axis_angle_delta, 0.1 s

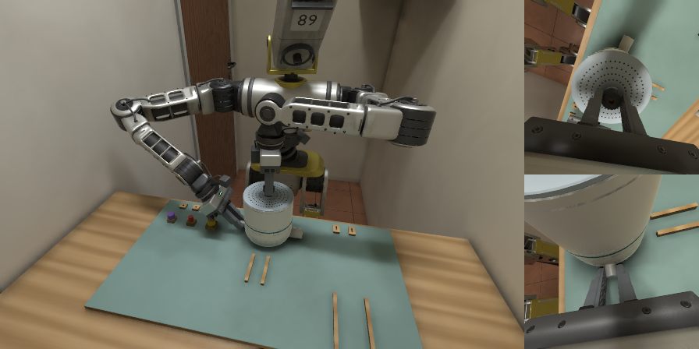R 336 -99 40, 2 67 -74, 100 -2 1, 17. L 338 -15 181, 0 0 -100, 98 19 0, 29. Base. Camera 915 73 583, -83 -15 -53, -19 98 1

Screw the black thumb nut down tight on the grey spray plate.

right position: -0.1 0.0 -0.3; rotation: -0.79 0.56 0.27 0.5; gripper: 0.0
left position: 0.0 0.0 -0.1; rotation: -0.02 -0.02 -1.00 0.5; gripper: 4.4
base: 0.0 0.0 0.0
